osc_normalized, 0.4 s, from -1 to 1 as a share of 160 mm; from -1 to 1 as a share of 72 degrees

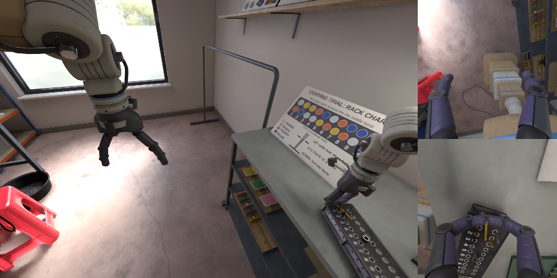R 379 -430 862, 0 0 -100, 24 -97 0, 0, tips 0 -10 129, 0 7 130. L 400 177 1058, 0 0 -100, 0 -100 0, 126, tips 0 75 146, 0 -74 147. Base. Head -2 36. Camera 113 -4 1334, 80 -3 -59, -3 -100 0

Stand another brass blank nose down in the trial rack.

[-0.001, 0.000, 0.023, 0.000, 0.000, 0.000, 1.00, 0.000, 0.009, -0.001, 0.000, -0.010, -0.001, 0.000, 0.000, 0.000, 0.000, 0.000, 0.000, -1.00, 0.000, 0.000, 0.000, 0.000, 0.000, 0.000, 0.000, 0.000, 0.000, 0.000, 0.000]
